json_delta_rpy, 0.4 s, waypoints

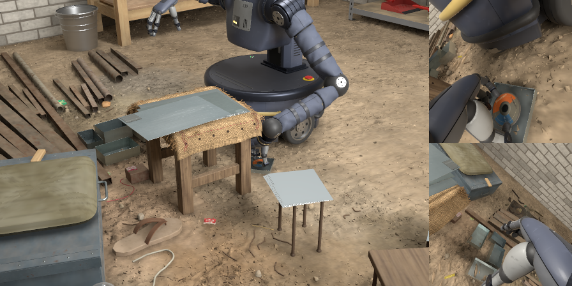R 420 -101 496, 0 0 -100, 100 0 0, 96, tips 15 -12 123, 21 106 124, 4 106 125, -13 107 122, -28 104 102. L 262 294 21, -1 0 -100, 7 100 0, 35, tips 15 -12 115, 15 -80 116, 6 -45 63, -10 -42 56, -22 -42 51. Camera 1438 1768 1061, -49 -75 -45, -83 56 -3

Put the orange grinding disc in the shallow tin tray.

{"left": {"position": {"x": 0.3, "y": -1.8, "z": -9.8}, "rotation": {"roll": 0.0, "pitch": -0.1, "yaw": 0.0}, "grip": 0.21, "thumb": {"thumb_x": 1.1, "thumb_y": -6.8, "thumb_z": -0.4}, "index": {"index_x": 0.8, "index_y": 6.5, "index_z": -1.4}, "middle": {"middle_x": 0.0, "middle_y": 0.0, "middle_z": -0.1}, "ring": {"ring_x": 0.3, "ring_y": 0.1, "ring_z": 0.0}, "little": {"little_x": 0.6, "little_y": 0.6, "little_z": 0.0}}}
